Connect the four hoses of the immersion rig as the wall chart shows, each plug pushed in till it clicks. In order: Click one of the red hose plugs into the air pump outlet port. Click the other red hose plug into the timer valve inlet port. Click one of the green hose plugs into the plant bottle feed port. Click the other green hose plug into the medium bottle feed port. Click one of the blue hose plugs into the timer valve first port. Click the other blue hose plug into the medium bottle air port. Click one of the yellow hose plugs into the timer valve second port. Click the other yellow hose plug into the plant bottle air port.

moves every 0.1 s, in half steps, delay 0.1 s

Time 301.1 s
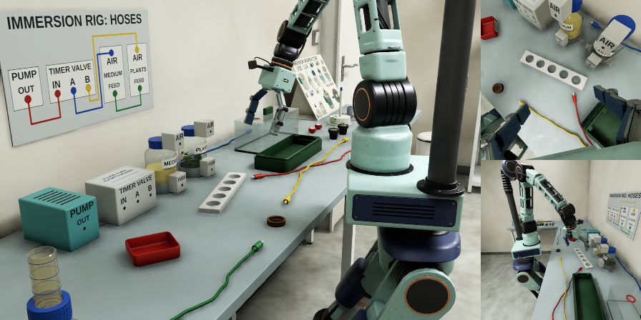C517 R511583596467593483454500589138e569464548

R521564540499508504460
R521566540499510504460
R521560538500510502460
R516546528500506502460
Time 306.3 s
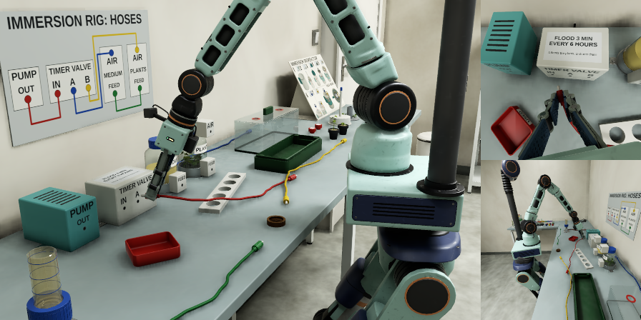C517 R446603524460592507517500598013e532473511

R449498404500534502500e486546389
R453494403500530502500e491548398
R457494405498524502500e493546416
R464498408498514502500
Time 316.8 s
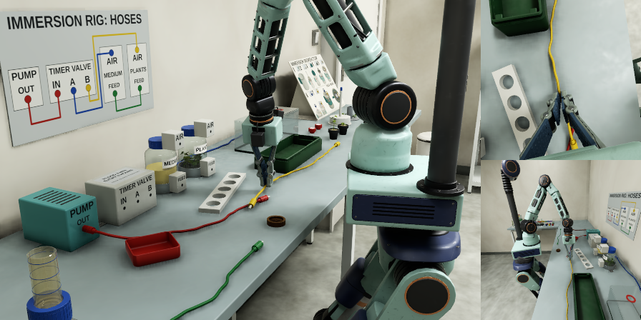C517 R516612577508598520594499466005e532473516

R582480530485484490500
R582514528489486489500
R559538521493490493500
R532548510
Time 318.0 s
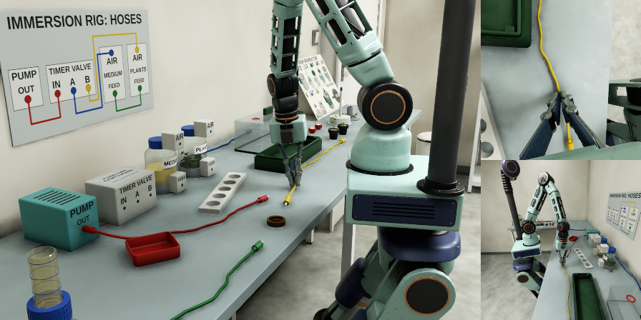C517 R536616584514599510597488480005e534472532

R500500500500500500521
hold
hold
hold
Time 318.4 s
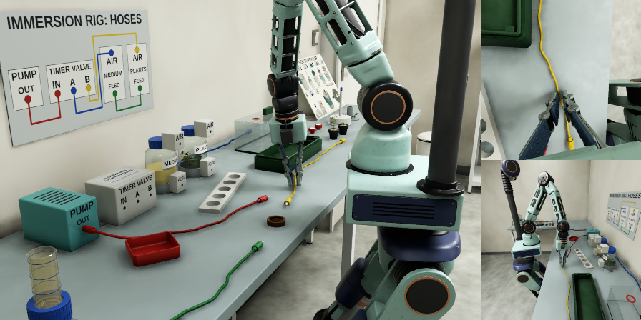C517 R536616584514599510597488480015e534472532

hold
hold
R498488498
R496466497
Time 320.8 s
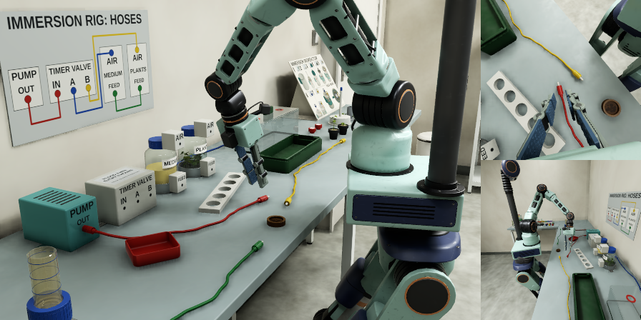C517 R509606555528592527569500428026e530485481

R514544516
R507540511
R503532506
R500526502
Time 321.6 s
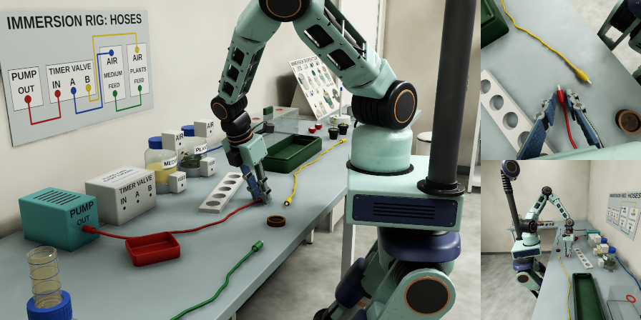C517 R511618558527592527570500429026e520491485

R500506500500498500490
R500506500500498500490
R500506500500500500490
R500506500500500500480
hold
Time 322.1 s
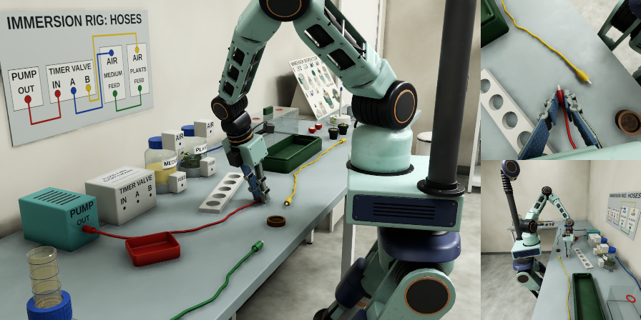C517 R511618558527592527571500429016e520490485

hold
hold
hold
R500492500
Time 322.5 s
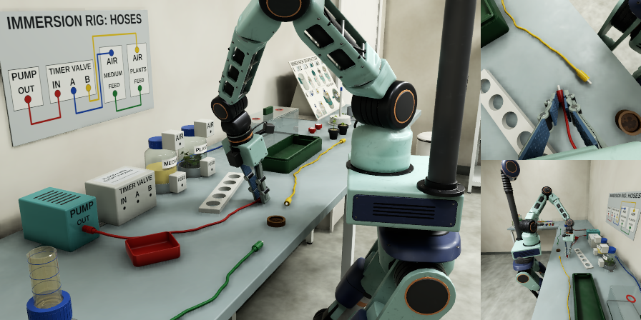C517 R511618558527592527571500429014e521491485

R498468500
R491440505
R475418513
R460408519
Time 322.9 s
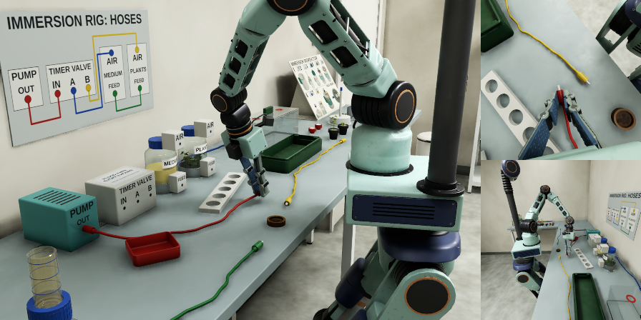C517 R510611558527592527571500429014e525487484

R450406522
R446408519
R441408512500496500500
R437410498500490500500
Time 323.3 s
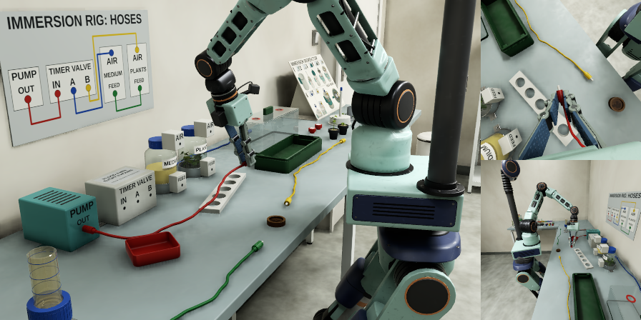C517 R502594562527592527571500429014e530482486

R434412486502486500500
R432418474502484500500
R431424463500482500500
R430430455500478500500
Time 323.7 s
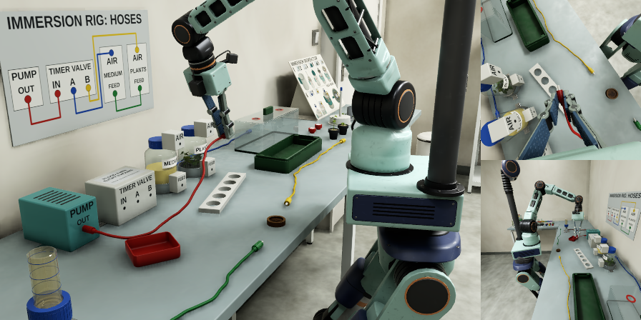C517 R486572560524592530577500437014e534480486

R427434447500472500500
R430448444500468498500
R434462442500464500500
R441482445500464500500
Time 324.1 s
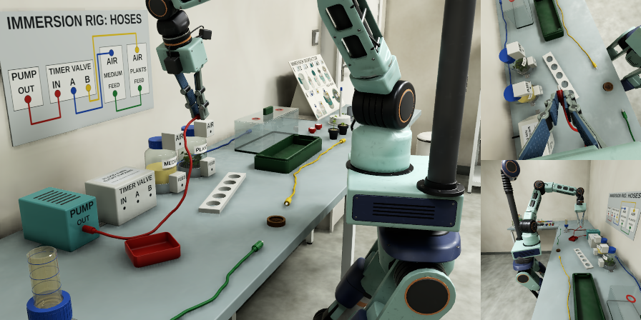C517 R471558549518592534588500453014e535479485

R451496450500462500500
R458510455500462500500
R464518456498462502500
R468524458498462502500
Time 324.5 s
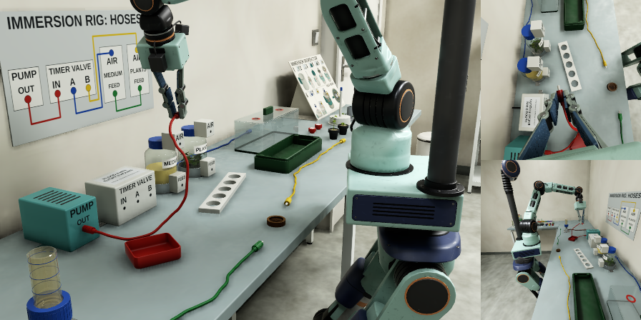C517 R460557538509592538598499480014e536479484

R470526457500462500500
R469528460500462500500e509502489
R471532463500462500500
R476534467500462502500
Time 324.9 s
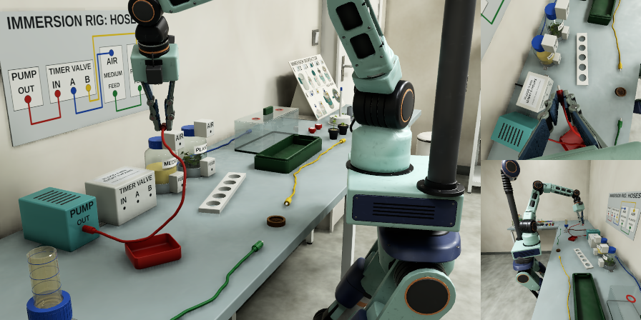C517 R453562528497592539600499509014e538479482

R480536470500462502500
R483540474498462500500
R485544478498462500500
R488546481500462500500
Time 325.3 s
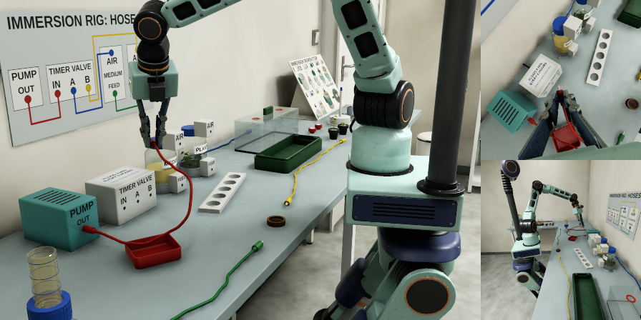C517 R449571522486592536593500537014e540478482

R492550485500462500500
R494554487500462500500
R495556489498462500500
R494556487498462500500
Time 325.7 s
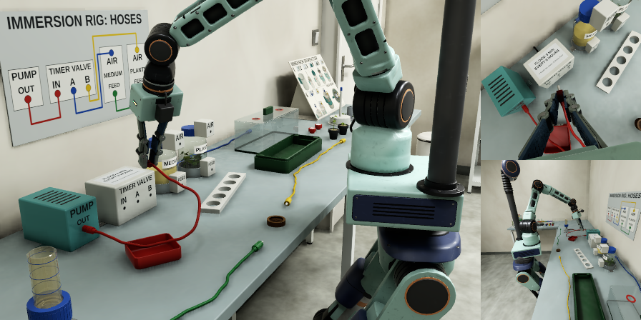C517 R447580519478592532581499559014e540477484

R494554487498464502500
R491558489500464502500
R487564494500466500500
R480564503500474498500
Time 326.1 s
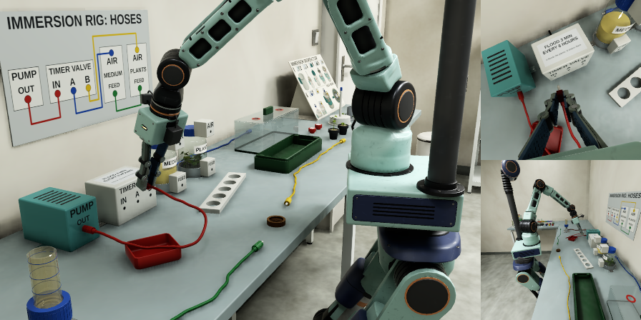C517 R445594516468592523558500581014e536477489

R475558509498486500500
R475548511
R479536511
R485524508500500500500
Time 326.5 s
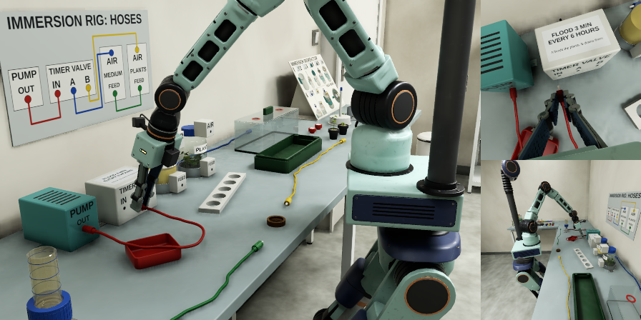C517 R440607517466592518547500588014e526482493

hold
hold
R502500500
hold
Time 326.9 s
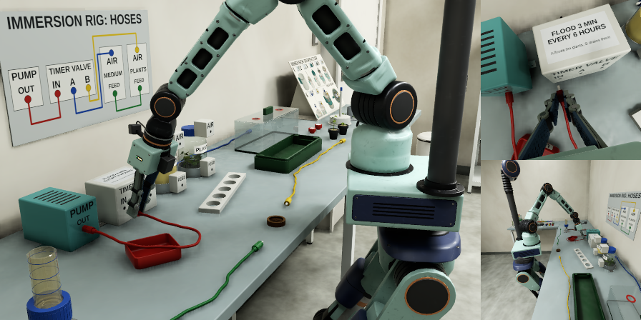C517 R438610518466592518547500588014e523484493

R499500506
R498500512500500502500
R494500515
R492500513
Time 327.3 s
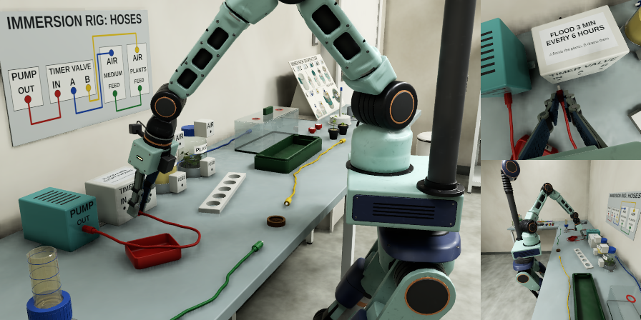C517 R438611519466592518547500588014e523484494

R491498509
R491500507
R489500507
R487500508502500502500
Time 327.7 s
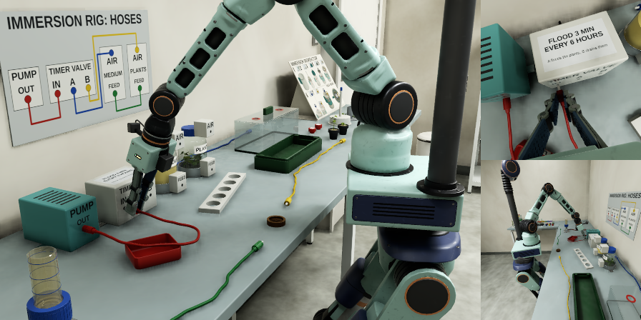C517 R436610522465592518547501588014e522484496

R489498507
hold
hold
hold
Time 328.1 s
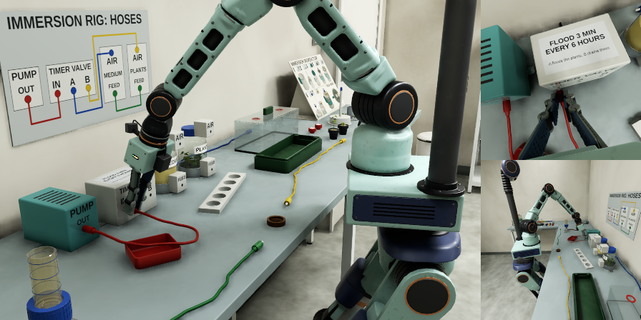C517 R435611522466592519547500588013e521485496

R479496513
R468496518502500504500
R463494523503502506500
R455494526503502510500
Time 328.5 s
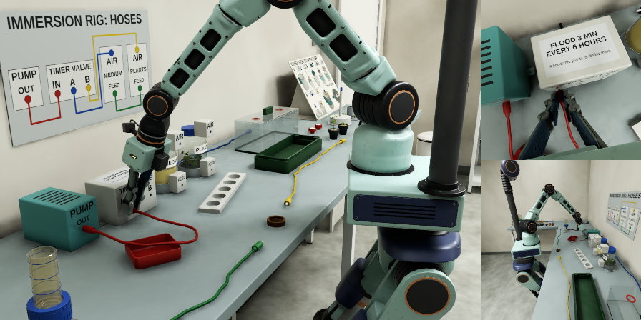C517 R434610522467592519547499588013e520486496

R461494523
R464494521
R475496513503500508500
R489498507501500506500
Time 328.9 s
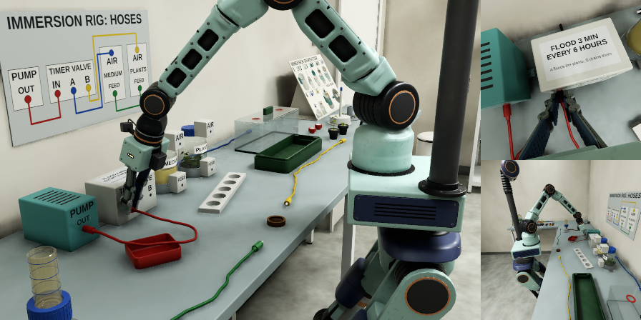C517 R433610523467593518547499588013e519487497

R498500502501500504500
R506500499500500500500
R506500499
R506500499
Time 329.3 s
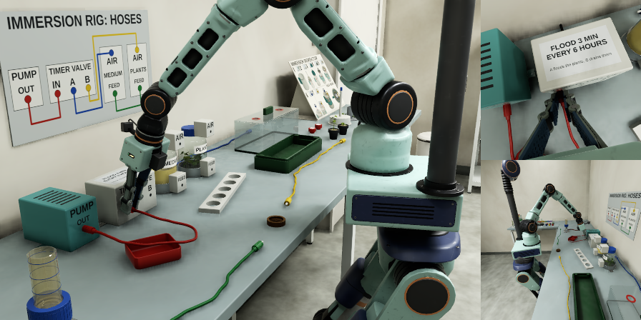C517 R433610523467593518547500588013e519486497

hold
hold
R506500497500500500513
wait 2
R502500500
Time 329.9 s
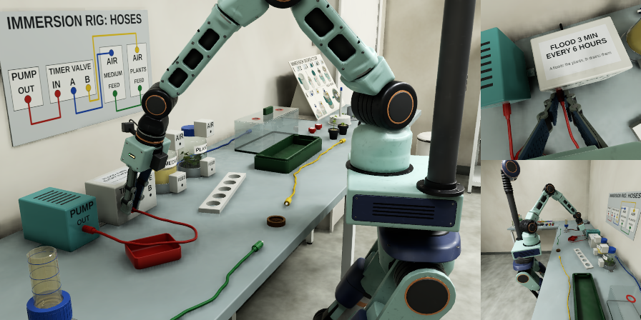C517 R434610523467593518547500588020e520486497

hold
hold
R504488498
R511470495
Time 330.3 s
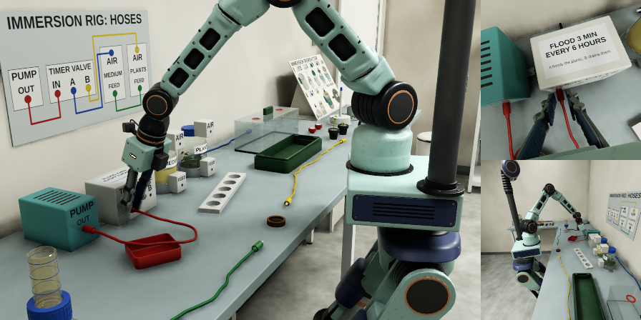C517 R434610523467593518547500588026e520486497

R523452487500506500500
R533444478500512498500
R542452468500520498500
R546472466500530500500
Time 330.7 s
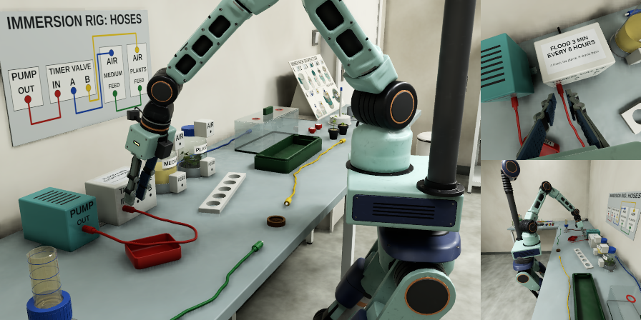C517 R438601520468593519551500586026e528480494

R548488464500536500500
R547494462500536500500
R547494462500536498500e535510441
R548494464500536498500
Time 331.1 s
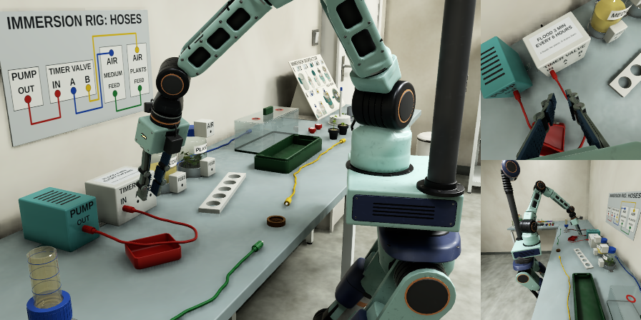C517 R449597512473593526570500571026e537479483

R546494464500536500500
R548494466500536500500
R548498466500536498500
R548502468500534498500
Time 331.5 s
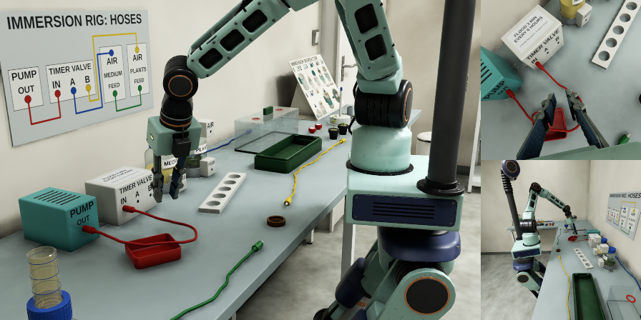C517 R460595504481593532587501549026e545481473

R550502469500536500500
R553504471500536500500
R551508473500536498500
R551512475500536498500
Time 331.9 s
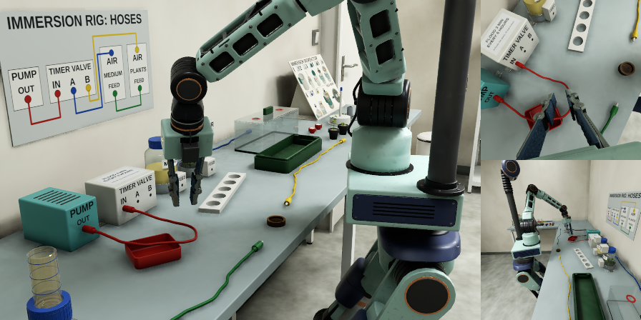C517 R471596497490593536597501524026e551484466

R554514477500536500500
R555516477498534500500
R555516477498536498500
R554516479500536498500
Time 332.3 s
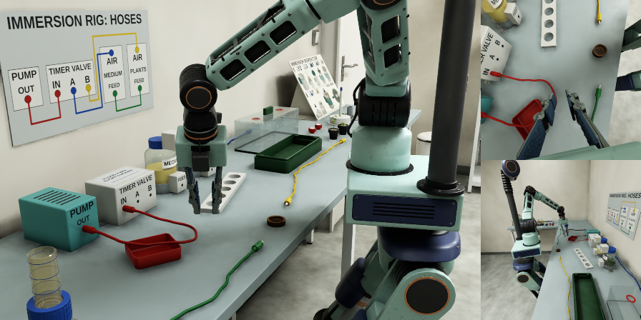C517 R483598492500593537600501497026e556486461

R554516477500536498500
R555516477500536500500
R554516479500534500500
R550514479500532500500
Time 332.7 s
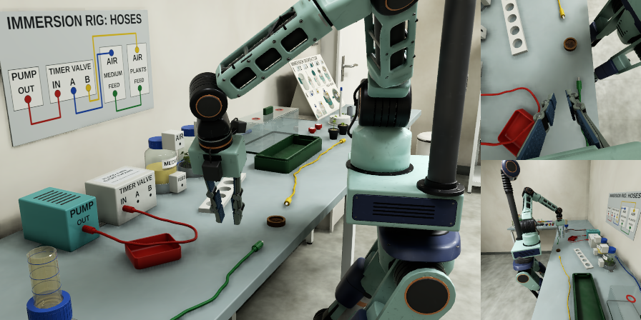C517 R495602487511593535595500470026e560488458

R540510483498528498500
R529508488498520498500e509508493
R517506494500510498500e507508493
R508502497500504500500
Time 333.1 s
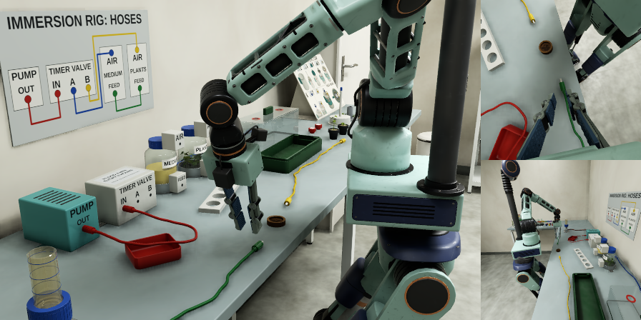C517 R504604484518593532587500451026e563490456

hold
hold
R503514508500498500500
R508528517500494500500
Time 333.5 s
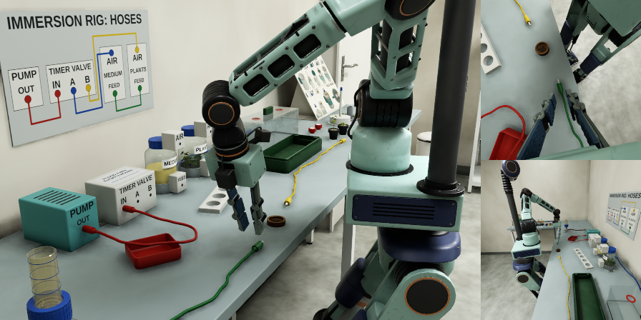C517 R505605483518593531586500449026e564490455

R513538523500494500500
R511542521500494500500
R508538513
R503530506
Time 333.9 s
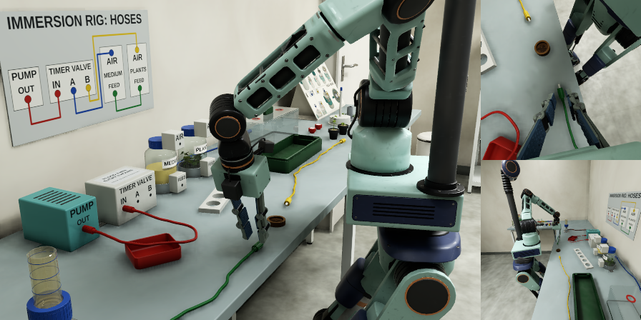C517 R507612488517593532588500453026e562492454

R500526502
R500520500
R500510500
R500506500
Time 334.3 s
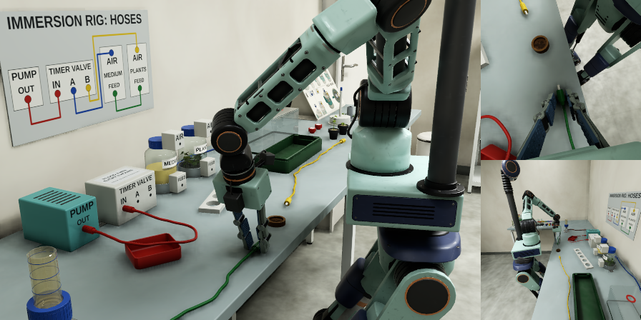C517 R507618488517593532588500453026e559495452

hold
hold
R500506500500500500490
R500506500500500500490
R500506500500500500490
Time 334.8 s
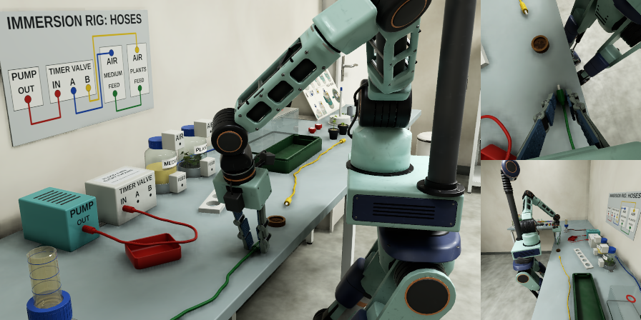C517 R507618488517593532588500453026e559494453

R500506500500500500483
hold
hold
hold
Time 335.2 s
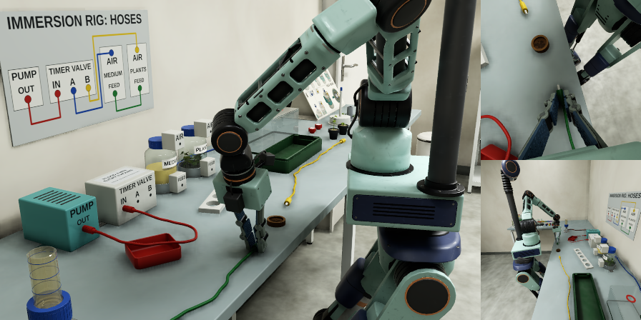C517 R507618488517593532588500453014e559495453

hold
R500492500
R500470502
R490448517
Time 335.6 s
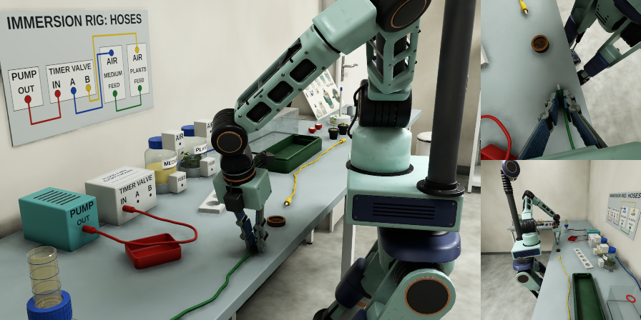C517 R507618488517593532588500453013e559494453

R472442546
R459450570500498500500
R454460585502492500500
R460468594502484500500
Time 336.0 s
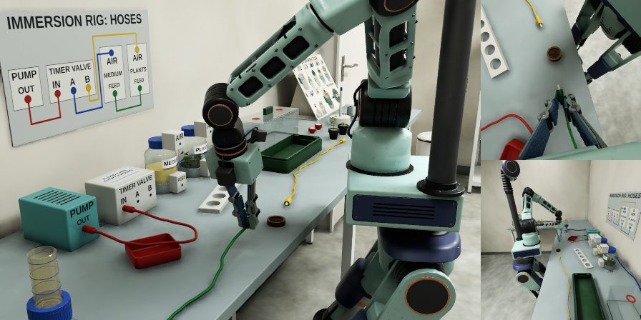C517 R502606497517593532589500454013e558488459

R464476599502478500500
R471480603502472500500
R475482602502466502500
R479484602502464502500
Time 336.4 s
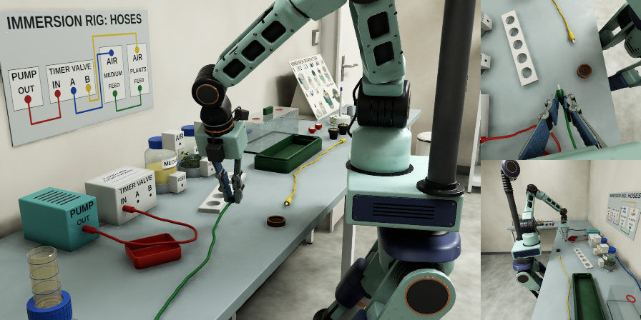C517 R494601516513593534594499465013e550483468

R481486601500462502500
R480486599500462500500
R481486601502462500500
R482486599502462502500
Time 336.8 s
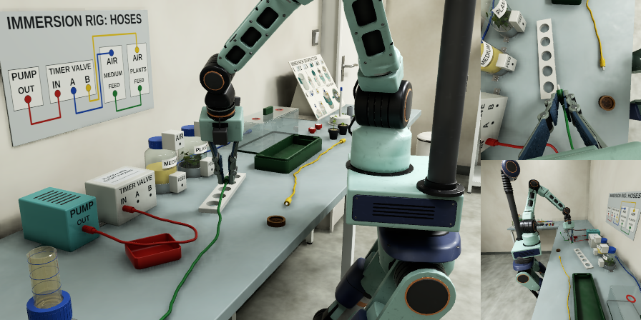C517 R489597541502593535600500496013e546476482

R482486597502462502500
R484488597502462500500
R488492592502464500500
R493496586500464502500
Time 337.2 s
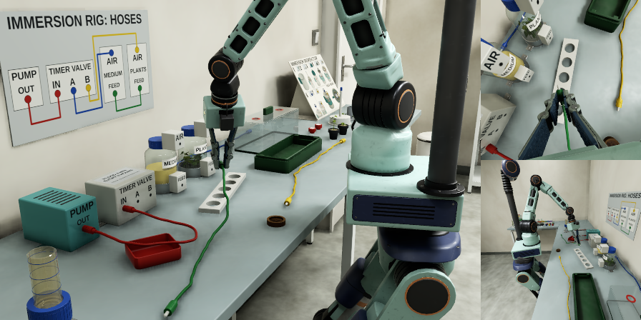C517 R485594562491593535597500524013e543470499

R498502579500462502500
R503506574502462500500
R507510568502462500500
R512514563500462500500e507496572
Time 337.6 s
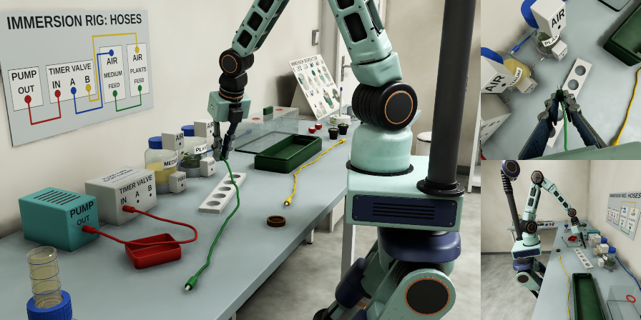C517 R484595580482593531586500551013e543467517

R520518560500464500500e507500570
R523520554500464500500e511502571
R525522551500462500500e514504575
R521528552502462500500e512510579
